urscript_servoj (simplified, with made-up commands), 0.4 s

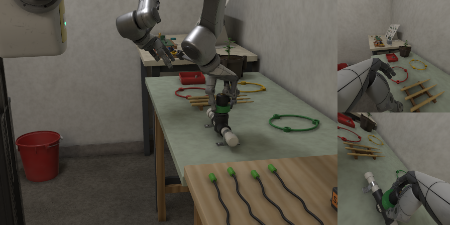R joints 96 39 -116 104 -140 38 -86, 587 -63 97, 0 -1 -100, 90 43 0, 47, tips 13 19 134, 27 82 135, 7 82 135, -11 47 60. L joints 94 49 -118 133 -136 97 26, 498 260 178, 60 -11 -79, -19 -98 0, 74, tips 11 -6 134, 26 -96 135, 7 -96 135, -11 -43 71. Torso joints 770. Camera 150 -1342 500, 20 93 -30, 98 -21 -2
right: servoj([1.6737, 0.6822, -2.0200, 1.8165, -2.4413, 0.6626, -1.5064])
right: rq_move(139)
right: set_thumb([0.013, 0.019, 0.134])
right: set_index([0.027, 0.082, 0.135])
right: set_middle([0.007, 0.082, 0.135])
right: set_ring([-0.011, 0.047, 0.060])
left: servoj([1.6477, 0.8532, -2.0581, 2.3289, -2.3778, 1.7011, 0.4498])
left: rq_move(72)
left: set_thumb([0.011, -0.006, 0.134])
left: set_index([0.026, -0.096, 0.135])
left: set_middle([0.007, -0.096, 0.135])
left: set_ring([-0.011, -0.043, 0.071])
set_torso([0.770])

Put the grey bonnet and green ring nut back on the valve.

right: servoj([1.6399, 0.6702, -2.0130, 1.7989, -2.4729, 0.6682, -1.4983])
right: rq_move(175)
right: set_thumb([0.025, 0.072, 0.110])
right: set_index([0.023, 0.053, 0.127])
right: set_middle([0.006, 0.053, 0.123])
right: set_ring([-0.011, 0.046, 0.060])
left: rq_move(71)
left: set_index([0.026, -0.096, 0.136])
